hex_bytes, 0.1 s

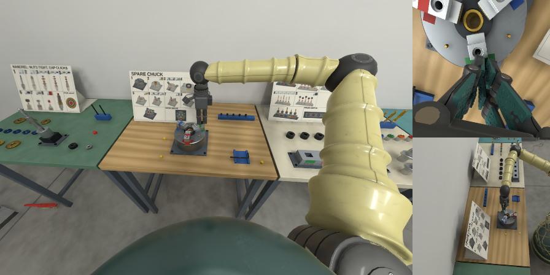R -22 435 564, 0 100 0, -1 0 100, 4. Base. Head -15 45. Camera 1426, 0 71 71, 100 0 0

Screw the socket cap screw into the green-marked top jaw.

80A7FF8018017FFA89FFE800800800800800
